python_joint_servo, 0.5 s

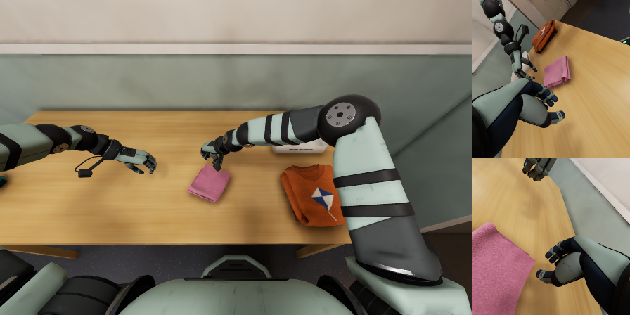R joints 117 0 45 89 11 -1 -47, 525 110 95, 5 8 -100, 56 82 9, 26, tips 13 20 105, 18 59 105, 3 58 105, -10 59 102. L joints 150 49 0 100 9 -49 -112, 442 331 131, 0 0 -100, -18 98 0, 20, tips 12 -23 104, 18 -56 105, 4 -55 105, -11 -56 102. Torso joints 692. Base. Head 0 52. Camera 130 3 618, 61 0 -79, 0 -100 0
right.servo_j([2.042, -0.004, 0.792, 1.556, 0.197, -0.009, -0.827])
right.gripper.move(0.026)
right.move_thumb(0.013, 0.020, 0.105)
right.move_index(0.018, 0.059, 0.105)
right.move_middle(0.003, 0.058, 0.105)
right.move_ring(-0.010, 0.059, 0.102)
left.servo_j([2.626, 0.859, -0.003, 1.754, 0.157, -0.863, -1.953])
left.gripper.move(0.020)
left.move_thumb(0.012, -0.023, 0.104)
left.move_index(0.018, -0.056, 0.105)
left.move_middle(0.004, -0.055, 0.105)
left.move_ring(-0.011, -0.056, 0.102)
torso.move(0.692)
base.move(0.000, 0.000, 0.000)
head.move(0.000, 0.908)

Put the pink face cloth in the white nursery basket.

right.servo_j([2.054, 0.108, 0.751, 1.777, 0.075, 0.135, -0.945])
right.gripper.move(0.040)
right.move_thumb(0.013, 0.013, 0.105)
right.move_index(0.018, 0.066, 0.105)
right.move_middle(0.003, 0.066, 0.105)
right.move_ring(-0.010, 0.066, 0.102)
left.servo_j([2.625, 0.859, -0.003, 1.753, 0.157, -0.864, -1.954])
left.gripper.move(0.019)
